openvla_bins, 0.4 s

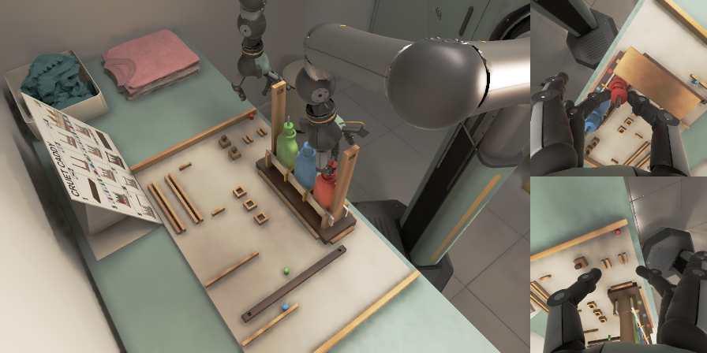R -34 -255 1183, 0 61 80, 94 -27 20, 51, tips 0 -35 145, 23 100 132, 0 34 147, -23 102 129. L 154 -32 896, 26 61 75, -40 77 -49, 19, tips 0 20 145, 23 -77 145, 0 -17 147, -23 -77 145. Base. Camera 949, -1 -60 -80

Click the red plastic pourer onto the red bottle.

128 128 128 128 128 128 104 128 128 128 128 128 128 128 128 128 128 128 128 127 127 134 128 130 127 8 128 128 128 128 128 128 128 128 128 128 128 128 128 128 128
